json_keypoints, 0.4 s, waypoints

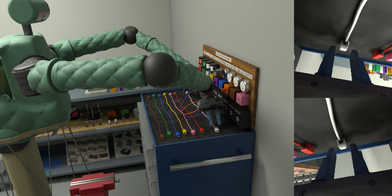R 832 -390 33, -11 -69 -72, 99 -16 0, 28. L 911 83 34, 13 68 -72, -98 18 0, 28. Camera 293 -1282 587, 22 90 -37, 96 -28 -10
{"right": {"points": [845.3, -307.0, 119.6, 808.6, -385.8, 33.4, 855.9, -393.3, 33.4]}, "left": {"points": [895.5, 1.0, 120.7, 887.2, 87.1, 34.0, 934.2, 78.3, 34.0]}}

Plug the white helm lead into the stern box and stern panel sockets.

{"right": {"points": [843.7, -317.8, 102.0, 807.0, -396.6, 15.9, 854.3, -404.1, 15.9]}, "left": {"points": [897.9, 10.5, 103.1, 889.6, 96.4, 16.4, 936.6, 87.6, 16.4]}}
